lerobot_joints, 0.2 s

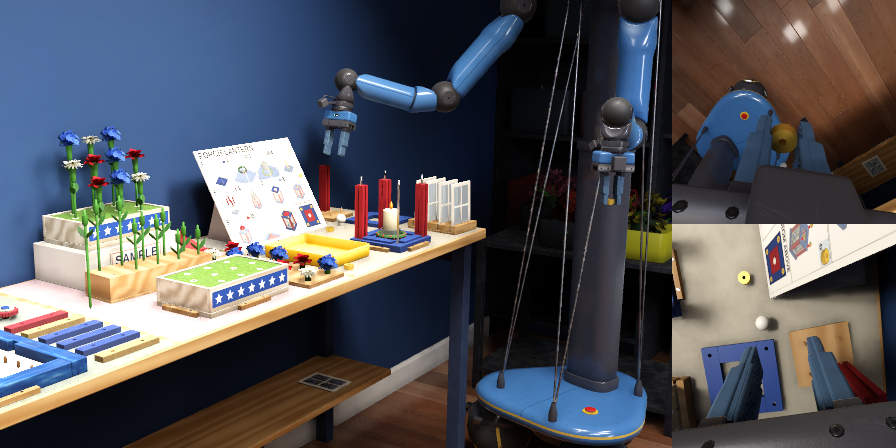R joints 31 33 73 13 -94 133, 613 -473 1064, 29 9 -95, 31 -95 0, 42. L joints 27 -2 114 0 -109 30, 387 371 1008, 6 2 -100, 83 -55 3, 24. Torso joints 845. Base. Camera 2373 1709 1425, -62 -76 -21, -78 63 0
{"right_j1.pos": 30.7, "right_j2.pos": 33.1, "right_j3.pos": 72.9, "right_j4.pos": 13.0, "right_j5.pos": -93.9, "right_j6.pos": 133.5, "right_grip.pos": 45, "left_j1.pos": 27.0, "left_j2.pos": -2.2, "left_j3.pos": 114.4, "left_j4.pos": 0.2, "left_j5.pos": -108.7, "left_j6.pos": 29.7, "left_grip.pos": 25, "t1.pos": 845.0, "forward.pos": 0.0, "left.pos": 0.0, "turn_left.pos": 0.0}

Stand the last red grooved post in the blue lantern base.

{"right_j1.pos": 36.3, "right_j2.pos": 35.2, "right_j3.pos": 67.3, "right_j4.pos": 13.3, "right_j5.pos": -92.9, "right_j6.pos": 126.9, "right_grip.pos": 45, "left_j1.pos": 26.9, "left_j2.pos": -2.2, "left_j3.pos": 114.4, "left_j4.pos": 0.2, "left_j5.pos": -108.8, "left_j6.pos": 29.7, "left_grip.pos": 0, "t1.pos": 845.0, "forward.pos": 0.0, "left.pos": 0.2, "turn_left.pos": 0.0}
